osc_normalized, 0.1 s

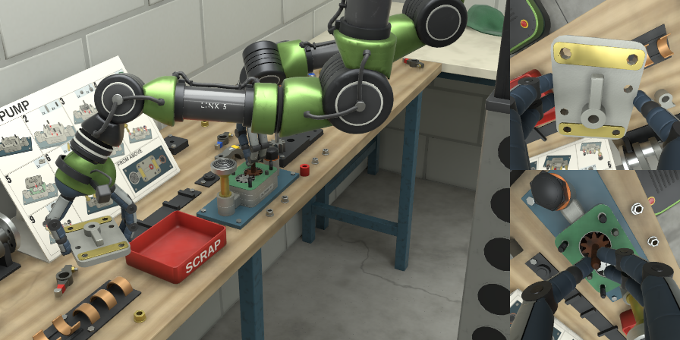R 447 -5 895, 0 0 -100, -87 50 0, 5, tips 0 -9 146, 12 11 146, -12 17 146. L 437 478 966, 0 0 -100, 54 84 0, 79, tips 0 48 145, 12 -48 147, -12 -47 147. Base. Camera -284 1150 1578, 47 -75 -47, -86 -51 -3

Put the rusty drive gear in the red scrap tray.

[0.000, 0.000, 0.047, 0.000, 0.000, 0.000, 1.00, 0.000, 0.000, 0.000, 0.000, 0.000, 0.000, 0.000, 0.000, 0.000, 0.000, 0.000, 0.000, 0.000, 0.000, 0.000, 0.00, 0.000, 0.000, 0.000, 0.000, 0.000, 0.000, 0.000, 0.000, 0.000, 0.000, 0.000, 0.000]
